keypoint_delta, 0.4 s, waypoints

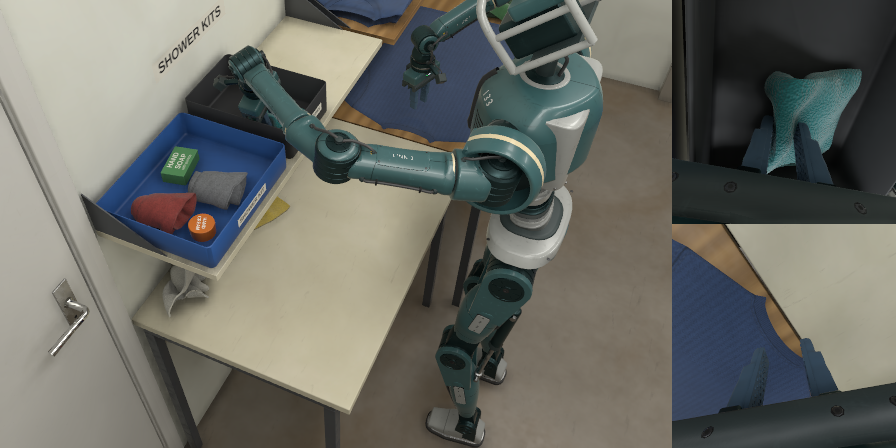R 231 1317 1613, 0 100 -1, -70 -1 -71, 34. L -166 1087 1275, 14 95 29, 40 -32 86, 23. Base. Camera 2255, -1 76 65, 100 1 0

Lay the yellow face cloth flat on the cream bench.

R500500500 L501500503508493517492507480
